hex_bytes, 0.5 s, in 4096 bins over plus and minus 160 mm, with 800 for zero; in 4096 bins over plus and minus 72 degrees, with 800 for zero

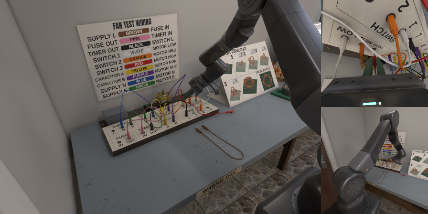R 91 435 847, -67 72 19, -28 0 -96, 11. Base. Camera 1335, -4 49 87, 100 9 0

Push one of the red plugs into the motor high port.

80580480B8097FF80CFF5800800800
